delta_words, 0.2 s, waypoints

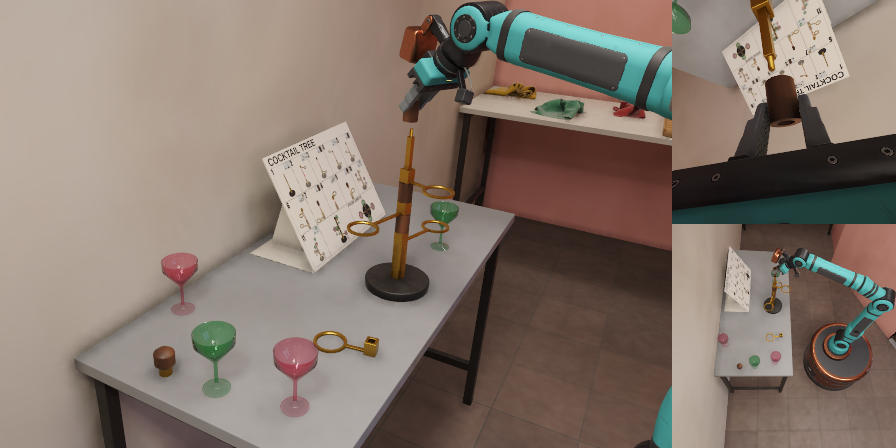R 169 274 1201, -41 76 51, -79 -1 -61, 31. Camera 707, 2 42 91, 100 -4 0

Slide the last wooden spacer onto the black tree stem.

R right 9 down 5 away 4 tipaway 0 close 3
